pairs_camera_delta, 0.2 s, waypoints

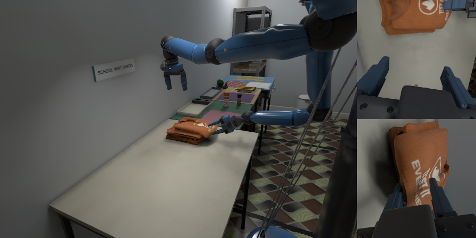R 201 58 1283, -78 30 55, -44 -89 -14, 45. L -8 -165 1136, 18 90 41, 78 13 -62, 94. Base. Camera 619, -3 -93 -37

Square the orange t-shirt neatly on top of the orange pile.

R: position x=+0 y=+0 z=+0 rotation rx=+0.0 ry=+0.0 rz=+0.0 grip=+29 | L: position x=+0 y=+0 z=+0 | base forward=+0 left=+0 turn_left=+0.0
